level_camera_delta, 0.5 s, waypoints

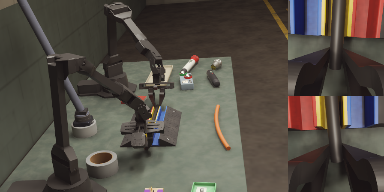R -66 726 1370, 5 95 31, 99 -1 -14, 15. L -15 723 1724, -6 97 -26, -99 -2 16, 14. Camera 746, -4 36 93, 99 10 0

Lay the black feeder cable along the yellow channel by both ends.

R500500500500501500525 L501500499500499500526
